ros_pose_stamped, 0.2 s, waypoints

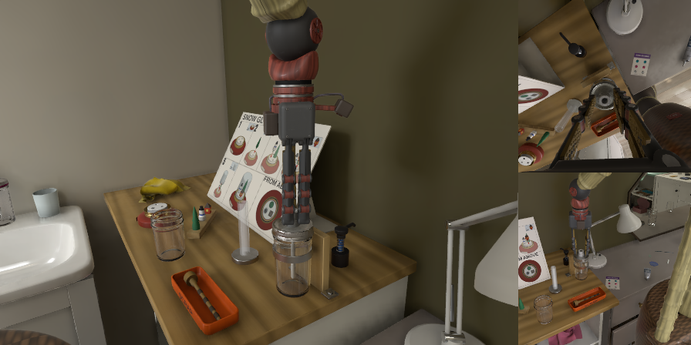R 496 233 162, -1 -1 -100, -37 -93 1, 38. Camera 213 -225 382, 42 87 -28, 90 -44 -3
pose: {position: {x: 0.4955, y: 0.2328, z: 0.1623}, orientation: {x: 0.982, y: -0.190, z: -0.005, w: 0.004}}
gripper: {position: 0.0375}

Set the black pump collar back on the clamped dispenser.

pose: {position: {x: 0.4955, y: 0.2328, z: 0.1626}, orientation: {x: 0.982, y: -0.190, z: -0.004, w: 0.003}}
